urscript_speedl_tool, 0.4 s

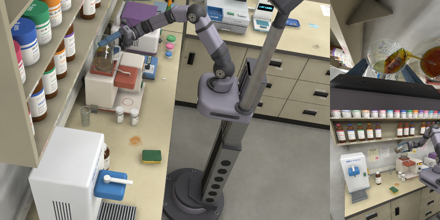R -179 997 1362, -74 20 -64, -1 95 30, 100. Camera 2204, 9 70 71, 99 -13 0

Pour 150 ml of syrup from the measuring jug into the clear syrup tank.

speedl(in_tool([0.000, 0.000, 0.000, 0.00, 0.00, 0.00]), a=5)
rq_move(76)
